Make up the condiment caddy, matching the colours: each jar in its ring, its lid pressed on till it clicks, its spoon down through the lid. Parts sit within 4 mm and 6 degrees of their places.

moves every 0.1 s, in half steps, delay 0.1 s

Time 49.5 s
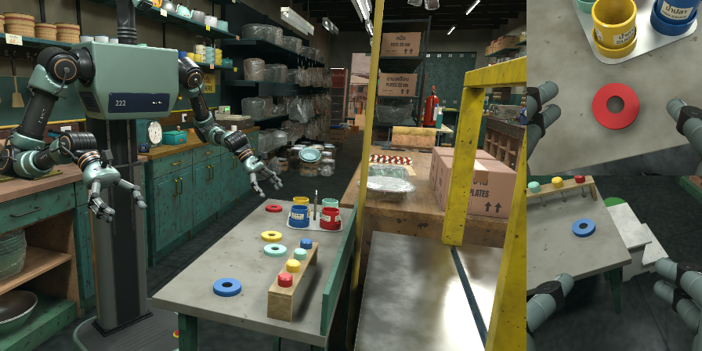C514 R418576467567558453442500419074t500454646i512545646m488545647e314564535 L509599600559574470446509416094t500555646i512444647m488444646e435553686

L518558491t500497500i500512500m500513501
L513548494t500497500i500512500m500511500
L507532497t500495500i500505500m500504500
L503516500t500492500i500505500m500504500
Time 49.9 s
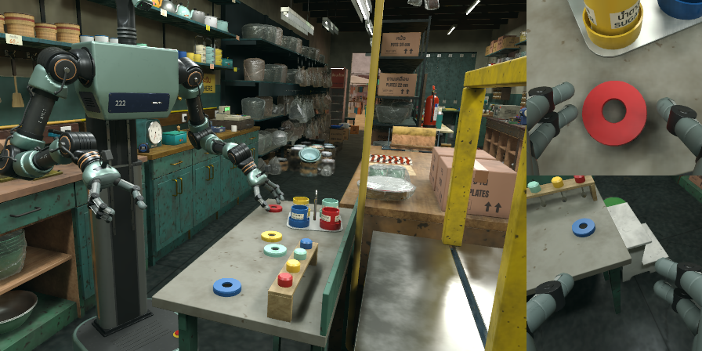C514 R418576467567558453442500419074t500454646i512545646m488545647e314564534 L513610598559574470445510417074t500548646i512456647m488458647e430559679

Lt500492500m500501500
Lt500495499i500508499m500508499
Lt500483497i500516497m500516497
L501500504t500476495i500521496m500523495
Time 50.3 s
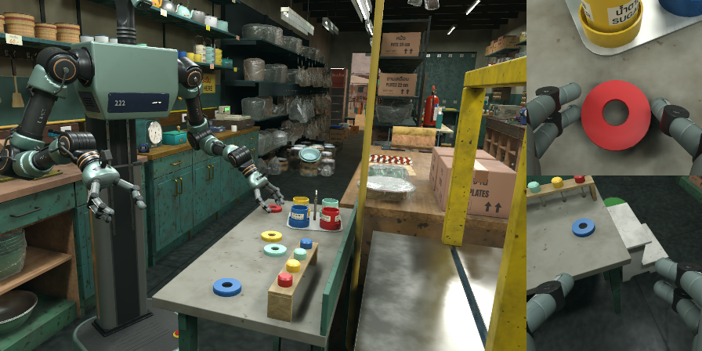C514 R418576467567558453442500419074t500454646i512545646m488545647e314564535 L513612597560574469445509417063t500542646i512463647m488462647e430559678

L500478503t500481497i500513498m500520497
L503448500t500486498
L508418494500504500500t500492499i500497501m500517498
L516404485500506500500t500496500i500494502m500515498
